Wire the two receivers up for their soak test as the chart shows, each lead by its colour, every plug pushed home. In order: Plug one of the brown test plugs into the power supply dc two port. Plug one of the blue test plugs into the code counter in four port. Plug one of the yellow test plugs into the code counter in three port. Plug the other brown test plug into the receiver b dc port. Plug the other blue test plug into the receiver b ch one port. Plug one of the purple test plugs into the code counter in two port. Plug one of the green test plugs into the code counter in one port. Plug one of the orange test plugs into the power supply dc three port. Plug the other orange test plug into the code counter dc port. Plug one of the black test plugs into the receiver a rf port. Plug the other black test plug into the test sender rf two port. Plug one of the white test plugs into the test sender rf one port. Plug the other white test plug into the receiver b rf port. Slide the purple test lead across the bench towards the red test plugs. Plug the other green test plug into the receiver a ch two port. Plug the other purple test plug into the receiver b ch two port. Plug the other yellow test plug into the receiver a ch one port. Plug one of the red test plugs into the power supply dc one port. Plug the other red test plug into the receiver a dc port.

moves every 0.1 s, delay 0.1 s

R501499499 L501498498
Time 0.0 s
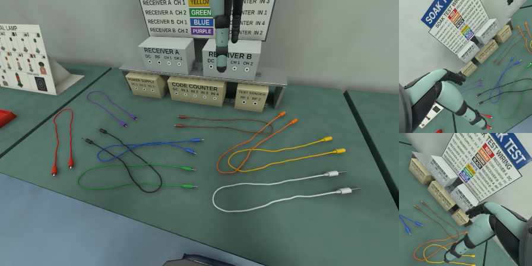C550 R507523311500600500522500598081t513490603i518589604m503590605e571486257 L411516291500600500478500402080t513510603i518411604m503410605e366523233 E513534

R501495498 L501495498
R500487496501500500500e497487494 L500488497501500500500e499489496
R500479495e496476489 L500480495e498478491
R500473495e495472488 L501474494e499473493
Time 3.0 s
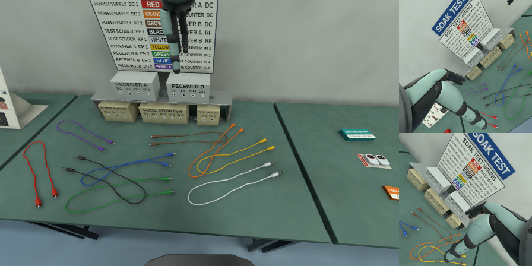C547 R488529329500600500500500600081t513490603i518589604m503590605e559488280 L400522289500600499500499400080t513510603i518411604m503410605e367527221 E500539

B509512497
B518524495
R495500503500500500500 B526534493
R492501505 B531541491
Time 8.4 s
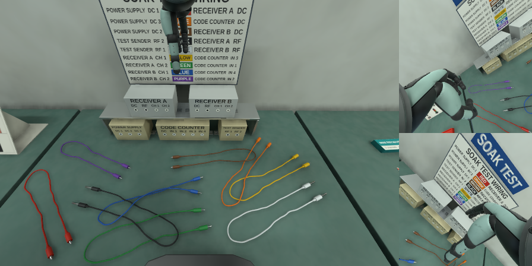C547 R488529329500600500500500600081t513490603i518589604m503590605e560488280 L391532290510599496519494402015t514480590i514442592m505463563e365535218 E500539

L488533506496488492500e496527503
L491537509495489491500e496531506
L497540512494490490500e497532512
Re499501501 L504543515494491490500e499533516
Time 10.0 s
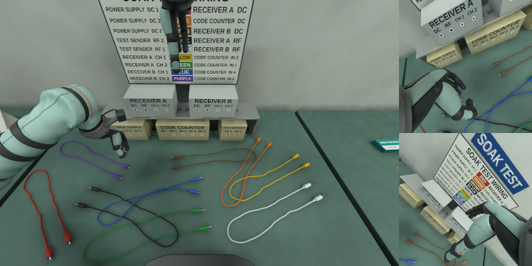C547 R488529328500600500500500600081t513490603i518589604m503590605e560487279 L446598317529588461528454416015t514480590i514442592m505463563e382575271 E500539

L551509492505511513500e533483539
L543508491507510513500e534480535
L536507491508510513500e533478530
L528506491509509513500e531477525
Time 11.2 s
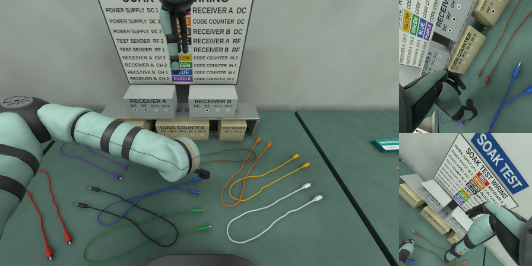C547 R488529328500600500500500600081t513490603i518589604m503590605e559487280 L474607313468595494510497401015t514480590i514442592m505463563e418548303 E500539

L500498499502501502500
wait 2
L500499499
hold
L500502509
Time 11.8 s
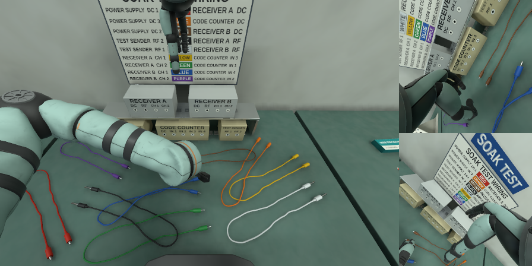C547 R488529328500600500500500600081t513490603i518589604m503590605e559487279 L474607314466594497509500400015t514480590i514442592m505463563e420546303 E500539

L500508524
L500513536
L499515542
L499517541501500500500
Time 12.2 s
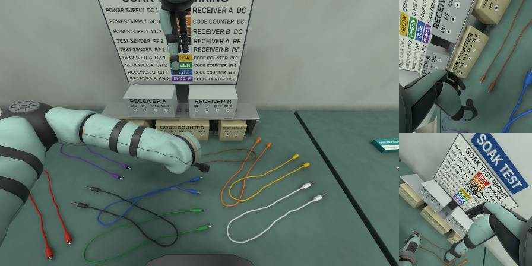C547 R488529328500600500500500600081t513490603i518589604m503590605e559487280 L474611324466594496509499400015t514480590i514442592m505463563e418553302 E500539

L500520537501500500500
L500521526
L500520511
L500515502
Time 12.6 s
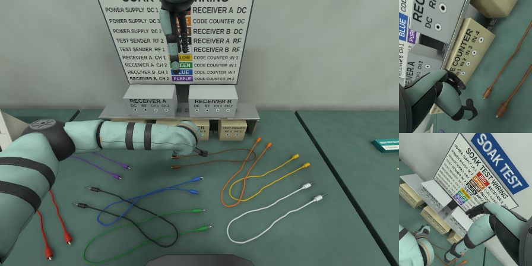C547 R488529328500600500500500600081t513490603i518589604m503590605e559487279 L473620339465594495510499400015t514480590i514442592m505463563e419563301 E500539

L500507499
L500502499
hold
hold
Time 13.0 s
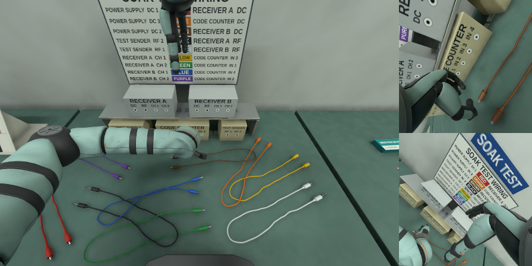C547 R488529328500600500500500600081t513490603i518589604m503590605e559487279 L473625340466594496509500400015t514480590i514442592m505463563e420566301 E500539

hold
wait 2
L499498499
hold
hold
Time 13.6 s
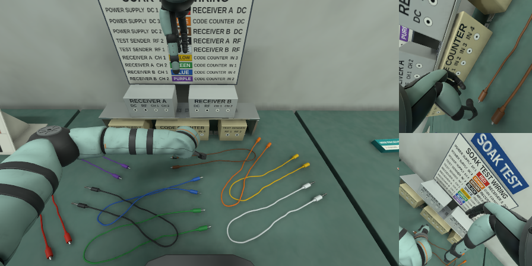C547 R488529328500600500500500600081t513490603i518589604m503590605e559487279 L473625341466594497509500400015t514480590i514442592m505463563e419566301 E500539

L500500499500499500500
L500509499500496500500t500498500i500502500
L501517500500494500500t501494498i501506498m500500498
L501517500500495500500t500498499i500502499m500501500
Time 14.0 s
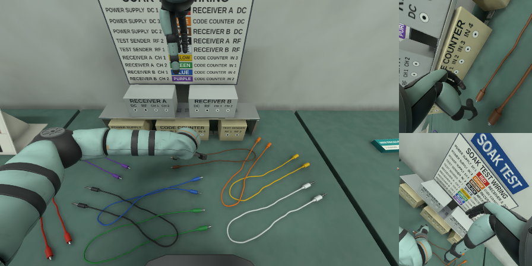C547 R488529328500600500500500600081t513490603i518589604m503590605e559487279 L473628341466594495513500401014t514479590i514442591m505463563e420568301 E500539

L501514499t501493498i501506498m500500498
L500510499501499500500t500501501i499498501m500500501
L500507499
hold
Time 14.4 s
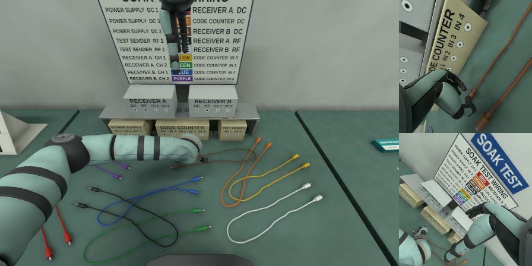C547 R488529328500600500500500600081t513490603i518589604m503590605e559487279 L473634341466594494517500401008t514475589i515446590m505463561e422572300 E500539

hold
hold
L500499499
L500500499
L500501499
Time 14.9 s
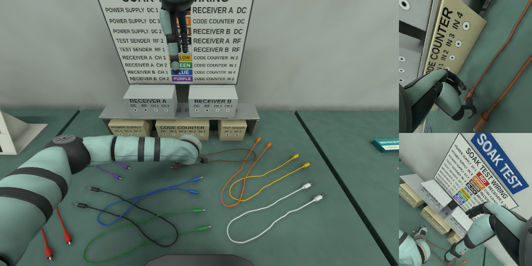C547 R488529328500600500500500600081t513490603i518589604m503590605e559487279 L473635341466594494517500401011t514477590i514443591m505463562e423573300 E500539

hold
L501500498
L501501498
L500501499
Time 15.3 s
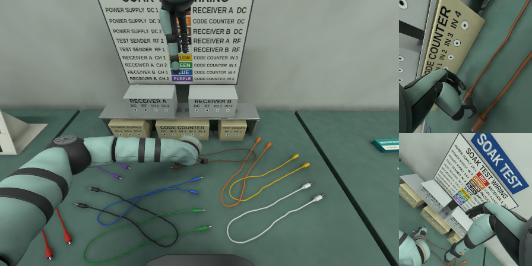C547 R488529328500600500500500600081t513490603i518589604m503590605e559487279 L473636341466594494517500401011t514477590i514443591m505463562e423573299 E500539

L500500499
L500500499
L500501499
L501501499
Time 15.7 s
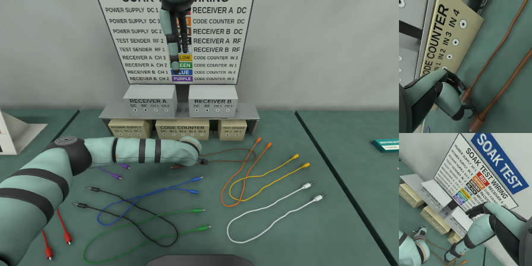C547 R488529328500600500500500600081t513490603i518589604m503590605e559487279 L473637341466594494517500401011t514477590i514443591m505463562e423574299 E500539

L501501499
L500501499
L500498499
Li500500501
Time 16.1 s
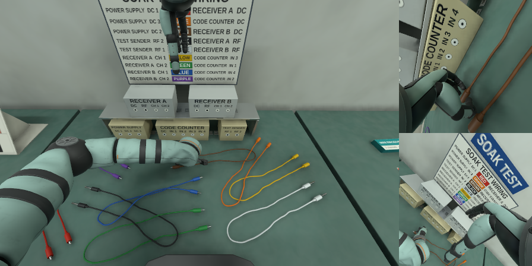C547 R488529328500600500500500600081t513490603i518589604m503590605e559487280 L473638341466594495517500401011t514477590i514443591m505463562e423574299 E500539

hold
L500499499
hold
hold
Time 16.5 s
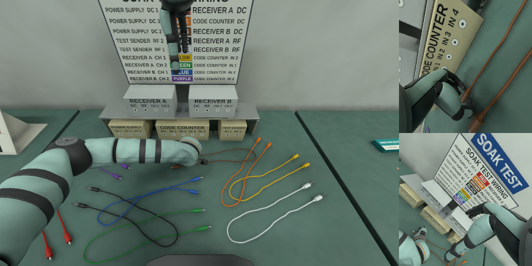C547 R488529328500600500500500600081t513490603i518589604m503590605e559487279 L473637341466594495517500401011t514477590i514444591m505463562e423574299 E500539

hold
L500498499t500495500i500505500
hold
Li501505500
Li501505500
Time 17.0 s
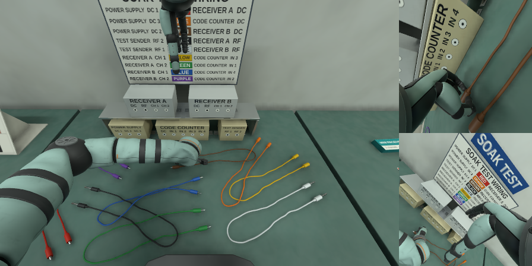C547 R488529328500600500500500600081t513490603i518589604m503590605e559487279 L473637341466594494517500401006t514474590i515447592m505463562e423574299 E500539

Li501505500
Lt500501500i500501500
Lt501501499i500501499
L500498499t501497498i500503498m500500497
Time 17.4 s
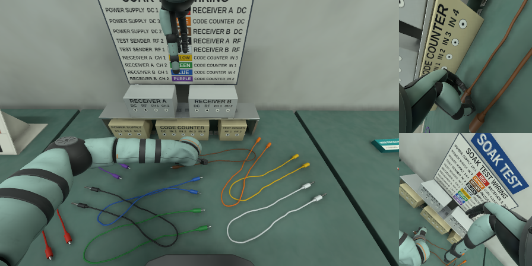C547 R488529328500600500500500600081t513490603i518589604m503590605e559487279 L473637341466594494517500401004t514473591i515450592m505463562e423574299 E500539

L500496499t501495497i501505497
L501493499t500497498i500503498
L501490498t500498500i500502500m500500497
L500489498t500498500
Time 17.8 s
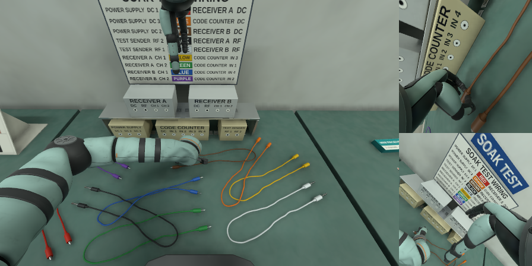C547 R488529328500600500500500600081t513490603i518589604m503590605e559487279 L473636341466594494517500401003t515473589i515451591m505463560e423573299 E500539

L500492499m500500497
Lt500497499i500503499m500500497
hold
hold
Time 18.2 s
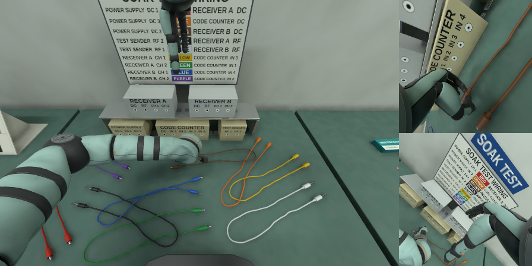C547 R488529328500600500500500600081t513490603i518589604m503590605e559487279 L473634341466594494517500401003t515473590i515451592m505463556e422572300 E500539

L500502499
L500505499
L500506499
L500505499
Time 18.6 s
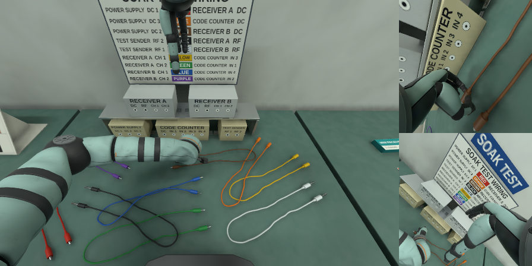C547 R488529328500600500500500600081t513490603i518589604m503590605e559487279 L473635341466594494517500401003t515473590i515451592m505463555e423573300 E500539

L500503499
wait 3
Lt500498499i500502499
Lt500501500i500501500
Li500499500
Lt500502500i500498500
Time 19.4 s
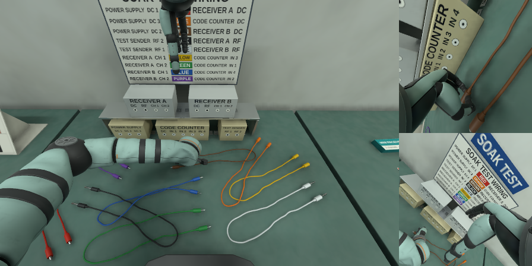C547 R488529328500600500500500600081t513490603i518589604m503590605e559487279 L473637341466594494517500401004t514474590i515451592m505463555e423574299 E500539

Lt500502500i500497500
Lt500503500i500497500
Lt500503500i499495500m500500502
Lt500501500m500500504
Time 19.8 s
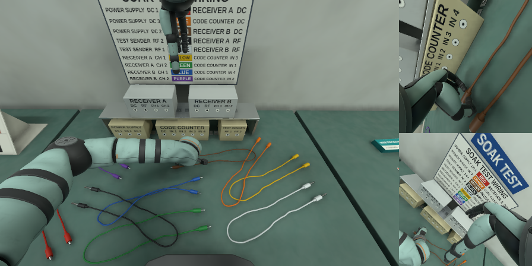C547 R488529328500600500500500600081t513490603i518589604m503590605e559487279 L473637341466594494517500401008t514476590i515448592m505463555e423574299 E500539

Lm500500505
Lm500500505
hold
hold
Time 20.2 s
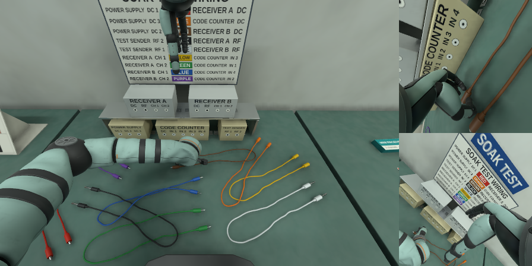C547 R488529328500600500500500600081t513490603i518589604m503590605e559487279 L473637341466594494517500401010t514477590i514445592m505463561e423574299 E500539

Lm500500501
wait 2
Lt501495501i501505500
L501498499
Lt500496500i501505500
Lt500498500i501506500
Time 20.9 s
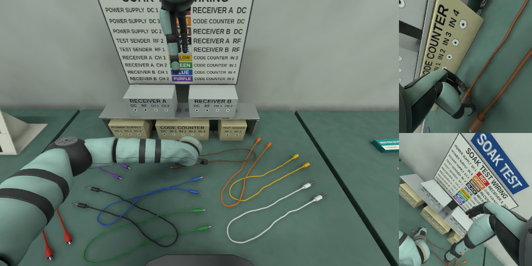C547 R488529328500600500500500600081t513490603i518589604m503590605e559487279 L473637341466594494517500401005t515473591i515448592m505463562e423574299 E500539

hold
Lt500501499i500502499
Lt500498497i500503497m500500498
Lt501495496i501505496m500500497
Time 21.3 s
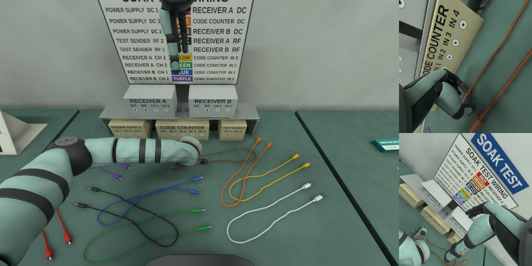C547 R488529328500600500500500600081t513490603i518589604m503590605e559487279 L473637341466594494517500401004t515474591i516451592m505463562e423574299 E500539

hold
Lt501493498i501506498m500500497
Lm500500497
hold
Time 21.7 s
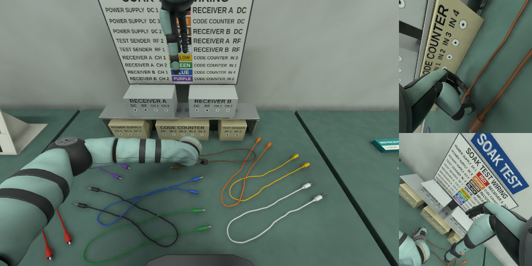C547 R488529328500600500500500600081t513490603i518589604m503590605e559487279 L473637341466594494517500401003t515473590i516452591m506463558e423574299 E500539

Li501507497m500500497
hold
L500497499
L500495499m500500498
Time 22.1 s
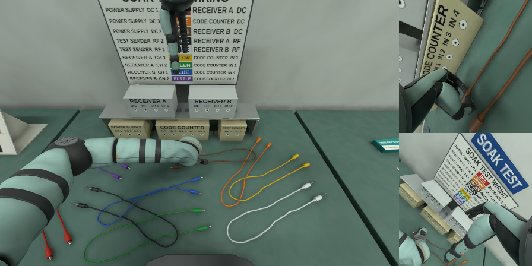C547 R488529328500600500500500600081t513490603i518589604m503590605e559487279 L473637341466594494517500401002t515473590i515452592m506463555e423574299 E500539

L501492499
L501489499
L500490499
L500494499m500499499
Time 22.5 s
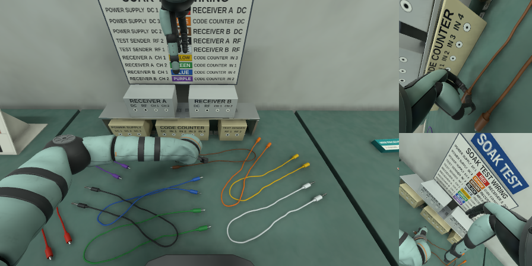C547 R488529328500600500500500600081t513490603i518589604m503590605e559487279 L473634341466594494517500401002t515473590i515452592m506463554e423573300 E500539

hold
hold
L500491499500502500500t501491496i502509495
L500484499500504500500t501485492i503514490m500500501
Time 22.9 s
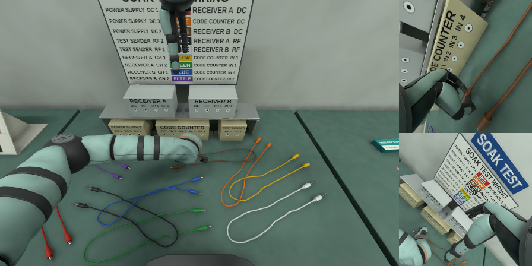C547 R488529328500600500500500600081t513490603i518589604m503590605e559487279 L473633341466594495516500401003t515473590i515452592m506462553e422572300 E500539

L500484498500508499500t502480488i504518486
L499487497500512499500i504519486
L497488495500515498500t503479487i504520485m500500499
L496488494500517498500
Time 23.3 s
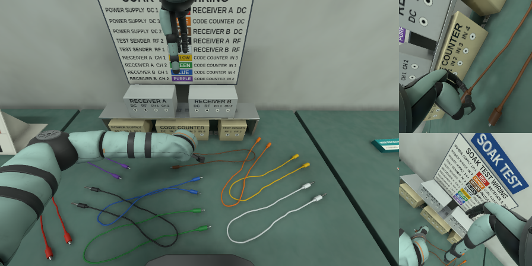C547 R488529328500600500500500600081t513490603i518589604m503590605e559487279 L473627340467594500501500400002t515472590i516452592m506462554e418569299 E500539

L495488493500518498500t503480488
L494489493499518498500
L492491492499517499500
L492492492500517498500
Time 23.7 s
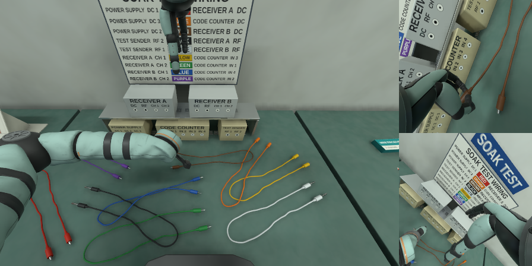C547 R488529328500600500500500600081t513490603i518589604m503590605e559487279 L470622338471595508474500403001t515472590i516453592m506462553e407565296 E500539

L492492491499518498500
L492493491499518498500e477488487
L492494491499517498500
L491494491499517499500
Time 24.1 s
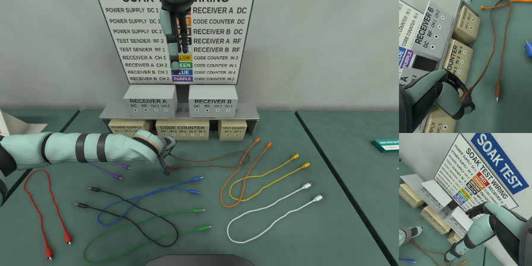C547 R488529328500600500500500600081t513490603i518589604m503590605e559488279 L467620335477596515449500414001t515472590i516453592m506462552e396561290 E500539

L490495491498517499500
L490496491498518498500
L491496492498518498500
L490497492498517499500
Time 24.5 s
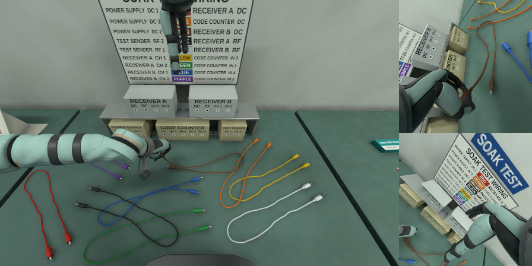C547 R488529328500600500500500600081t513490603i518589604m503590605e559487280 L463619331483597518427500432001t515472590i516453592m506462552e387556283 E500539

L490498491498517499500
L490498491498518499500
L489499493498518499500
L489500493498518499500
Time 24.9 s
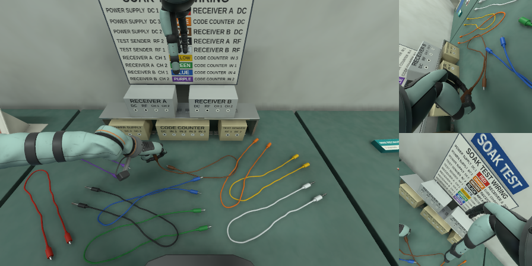C547 R488529328500600500500500600081t513490603i518589604m503590605e559488280 L459618328489597519413500451001t515472590i516453592m506462552e381551278 E500539

L490500493498518500500
L490500494498517500500
L490501494499517500500
L490501494499517500500e498500497
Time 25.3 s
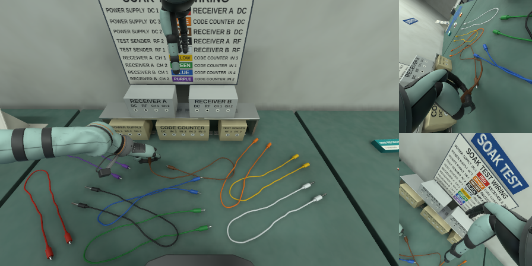C547 R488529328500600500500500600081t513490603i518589604m503590605e560488280 L454619325495598519403500476001t515472590i516453592m506462552e379546275 E500539

L492501494498515500500
L495500495499512499500
L498499496499507500500
hold
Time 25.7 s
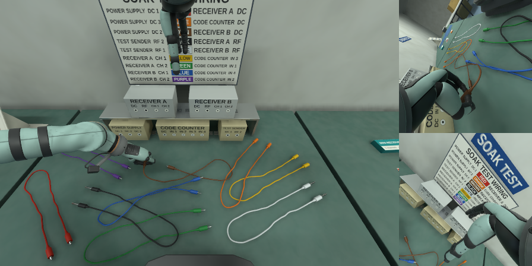C547 R488530328500600500500500600081t513490603i518589604m503590605e560488280 L450620323501598518400501499001t515472590i516453592m506462552e378547273 E500539

L501499499
L501499499500500500500
hold
hold
B500503500
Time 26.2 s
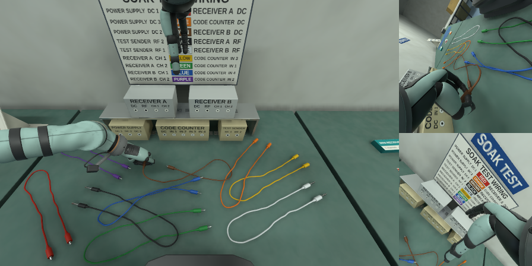C547 R488530328500600500500500600081t513490603i518589604m503590605e560488280 L450620323500599517400500500001t515472590i516453592m506462552e378547273 E500539

B500513500
B500528500
B500541500
B500548501
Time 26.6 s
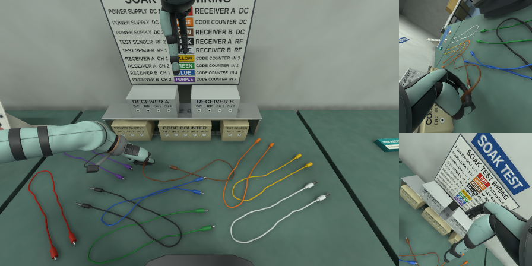C547 R488529328499600500500500600081t513490603i518589604m503590605e556488280 L448620323499599517400499500001t515472590i516453592m506462552e374547273 E500539

B500549501
B500541500
B500528500
B500512500
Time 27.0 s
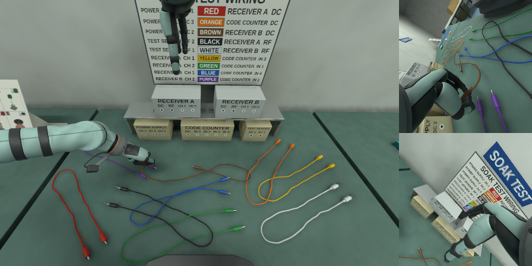C547 R488530328501600500500500600081t513490603i518589604m503590605e563488280 L451621323501599517400501500001t515472590i516453592m506462552e381547273 E500539

hold
hold
hold
hold
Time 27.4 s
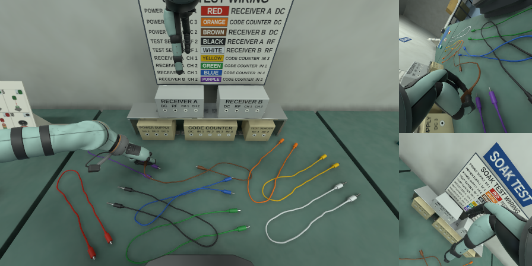C547 R489529329500600500500500600081t513490603i518589604m503590605e561488280 L451620323500599517400500500001t515472590i516453592m506462552e378547273 E500539

hold
hold
hold
hold
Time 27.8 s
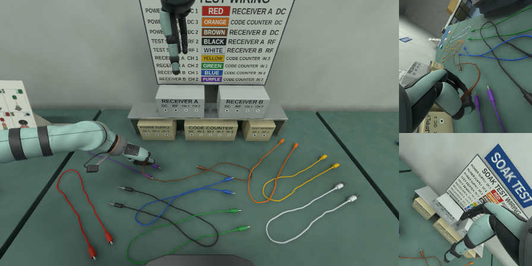C547 R488530328500600500500500600081t513490603i518589604m503590605e560488280 L450620323501599517400501500001t515472590i516453592m506462552e378547273 E500539

hold
hold
L500500512
L501501525
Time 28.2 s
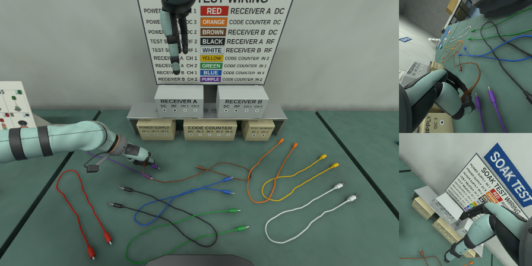C547 R488530328500600500500500600081t513490603i518589604m503590605e559488280 L450620323500599517400500500001t515472590i516453592m506462552e377547273 E500539

L502504531
L502508532
L502511526
L501512518
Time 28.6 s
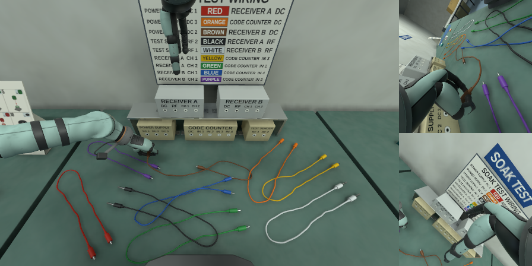C547 R488530329500600500500500600081t513490603i518589604m503590605e560488280 L450623336501599516400501500001t515472590i516453592m506462552e383553280 E500539

L500510511
L500507507
L501504504
hold
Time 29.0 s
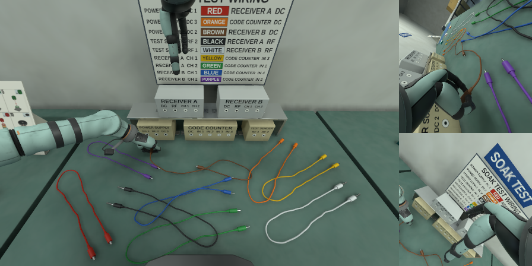C547 R488529328500600500500500600081t513490603i518589604m503590605e559487279 L450628342501599516400501500001t515472590i516453592m506462552e387558283 E500539

L501499500501500501500
L501498499
hold
hold
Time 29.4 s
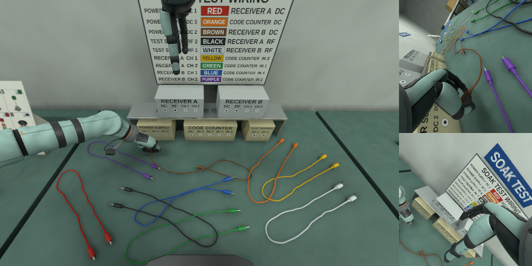C547 R488530328500600500500500600081t513490603i518589604m503590605e559488279 L450629343500598517400500500001t515472590i516453592m506462552e387558283 E500539

L501498512
L501497525499501500500t503480489i505519484e518506515
L501497526e520506516
L501497522499500500500e518506513
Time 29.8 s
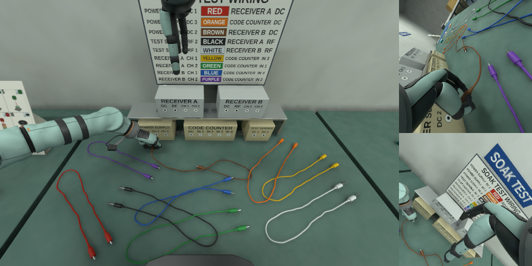C547 R488529328500600500500500600081t513490603i518589604m503590605e560488280 L450629347500599517400500500001t515472590i516453592m506462552e391560287 E500539

L501497516e515505510
L501498511
L501498507
L501498505
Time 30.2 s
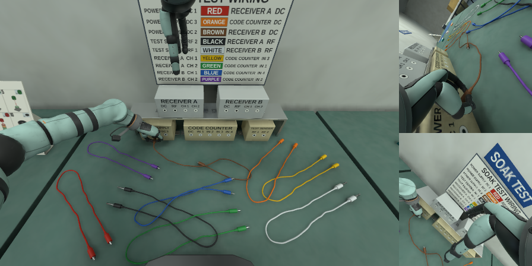C547 R488530328500600500500500600081t513490603i518589604m503590605e559487279 L450628357501599515400500501001t516472591i515453592m506462552e397562291 E500539

L501498504502499500500
L501498503503498500500
L500498501
L500498500502498501500
